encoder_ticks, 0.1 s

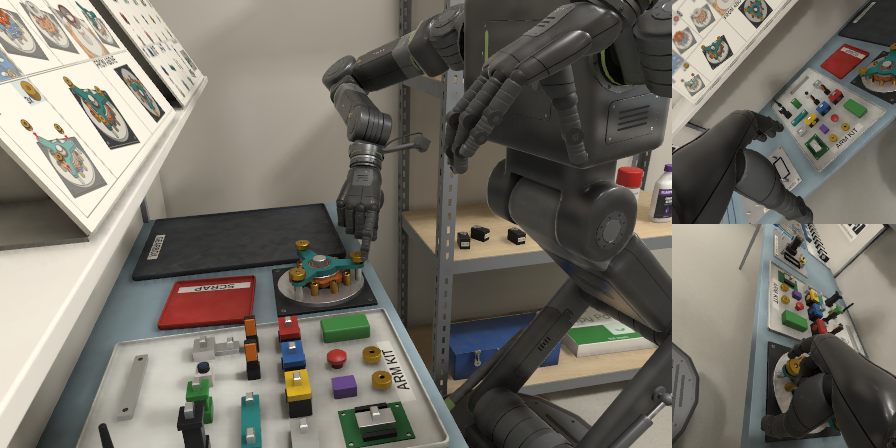R joints 52 66 -85 141 34 -47 31, 278 -125 797, 3 4 -100, 57 82 5, 54, tips 15 4 124, 14 103 123, 7 44 74, -10 40 66, -21 39 59. L joints 62 89 -27 144 96 -77 33, 302 262 1053, -1 0 -100, -91 41 1, 96, tips 15 12 123, 21 -106 124, 4 -106 125, -13 -107 122, -28 -104 102. Torso joints 261. Base. Camera 648 647 1185, -34 -86 -38, -92 38 -4
2638,2797,1077,3653,2433,1519,2397,54,15,4,124,14,103,123,7,44,74,-10,40,66,-21,39,59,2755,3065,1737,3684,3135,1170,2427,96,15,12,123,21,-106,124,4,-106,125,-13,-107,122,-28,-104,102,261,0,0,2048

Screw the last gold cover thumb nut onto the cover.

2629,2798,1078,3664,2417,1511,2407,46,15,4,124,15,85,126,6,43,74,-10,40,66,-22,39,59,2755,3064,1737,3684,3135,1168,2428,96,15,12,123,21,-106,124,4,-106,125,-13,-107,122,-28,-104,102,261,0,0,2048
